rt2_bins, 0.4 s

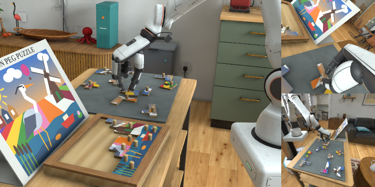R 542 -289 828, 1 1 -100, 97 25 1, 3, tips 21 49 177, 22 85 178, 9 62 105, -14 57 93, -30 55 84. Base. Camera 555 983 1301, -5 -93 -37, -100 4 3

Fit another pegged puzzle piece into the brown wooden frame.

0 128 126 125 127 129 131 250 128 128 128 128 128 128 128 128 128 128 128 128 128 128 128 128 128 128
